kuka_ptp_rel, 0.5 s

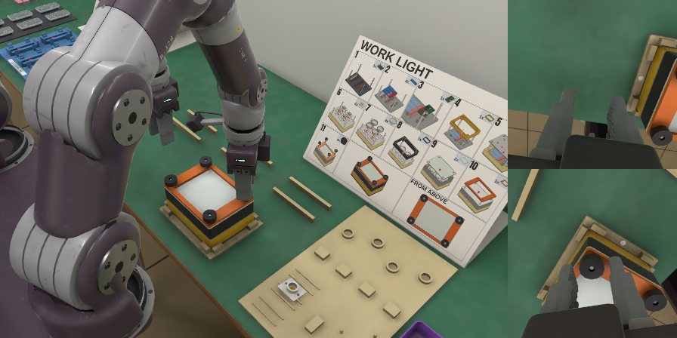R joints -21 25 23 105 0 26 68, 402 -54 913, 1 1 -100, -73 -69 -1, 34. L joints -4 13 28 117 -1 21 5, 362 170 927, 1 0 -100, 0 -100 0, 34. Torso joints 714. Base. Camera -6 -555 1543, 48 56 -67, 76 -65 0

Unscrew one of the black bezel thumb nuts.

R: PTP_REL {A1 0.10, A2 2.43, A3 1.21, A4 -1.33, A5 0.45, A6 -2.20, A7 37.40}
